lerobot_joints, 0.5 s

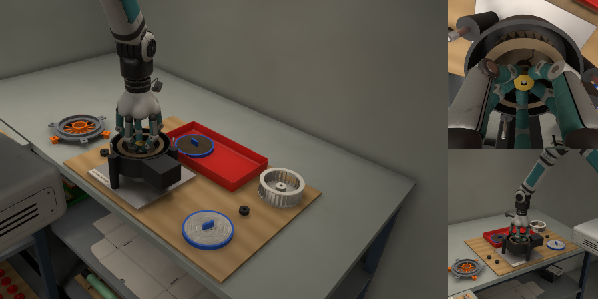R joints -18 43 107 0 30 146, 541 152 113, 0 0 -100, -62 -79 0, 21, tips 0 -18 146, 19 -2 146, 7 17 145, -12 13 145, -15 -9 145. Torso joints 849. Base. Camera -59 -485 652, 71 46 -53, 58 -81 7
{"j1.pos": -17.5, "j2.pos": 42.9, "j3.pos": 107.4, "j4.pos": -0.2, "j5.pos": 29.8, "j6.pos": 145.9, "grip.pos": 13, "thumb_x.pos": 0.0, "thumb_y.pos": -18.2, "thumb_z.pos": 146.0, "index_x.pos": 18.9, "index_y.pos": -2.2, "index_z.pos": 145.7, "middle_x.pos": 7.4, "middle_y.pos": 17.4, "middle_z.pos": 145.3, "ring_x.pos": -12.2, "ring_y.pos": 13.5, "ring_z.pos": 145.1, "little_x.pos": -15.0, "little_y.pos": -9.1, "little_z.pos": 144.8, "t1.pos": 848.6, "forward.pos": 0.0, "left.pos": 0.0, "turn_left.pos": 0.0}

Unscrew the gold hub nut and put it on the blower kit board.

{"j1.pos": -17.5, "j2.pos": 42.8, "j3.pos": 107.3, "j4.pos": -0.2, "j5.pos": 30.0, "j6.pos": 98.2, "grip.pos": 4, "thumb_x.pos": 0.0, "thumb_y.pos": -4.7, "thumb_z.pos": 138.1, "index_x.pos": -3.0, "index_y.pos": -4.9, "index_z.pos": 134.4, "middle_x.pos": 5.4, "middle_y.pos": -4.5, "middle_z.pos": 134.9, "ring_x.pos": 2.8, "ring_y.pos": 2.0, "ring_z.pos": 135.8, "little_x.pos": -3.8, "little_y.pos": 7.6, "little_z.pos": 135.5, "t1.pos": 848.8, "forward.pos": 0.0, "left.pos": 0.0, "turn_left.pos": 0.0}
